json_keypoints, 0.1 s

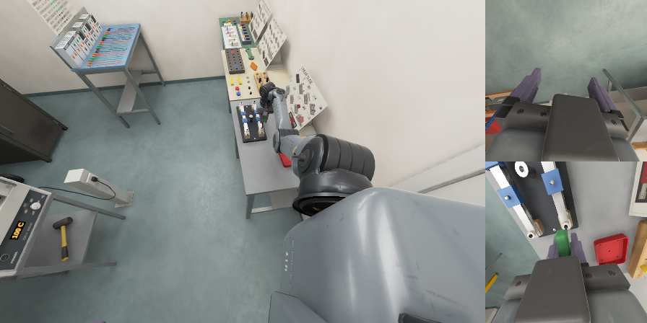R 208 -803 1005, 0 1 -100, -96 -29 0, 20. L 579 275 1051, 0 0 -100, 0 -100 0, 94. Base. Head -77 60. Camera 175 -65 1754, 11 -49 -87, -98 -22 0
{"right": {"points": [207.9, -805.0, 1124.7, 226.5, -797.7, 1004.7, 188.5, -809.0, 1004.7]}, "left": {"points": [579.0, 275.0, 1171.3, 579.0, 218.0, 1051.3, 579.1, 332.0, 1051.3]}, "base": [0.0, 0.0, 0.000], "head": [-1.350, 1.050]}

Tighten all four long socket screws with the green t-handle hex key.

{"right": {"points": [208.1, -805.9, 1122.7, 217.4, -801.5, 1002.7, 198.1, -807.2, 1002.7]}, "base": [0.0, 0.1, 0.000], "head": [-1.349, 1.051]}
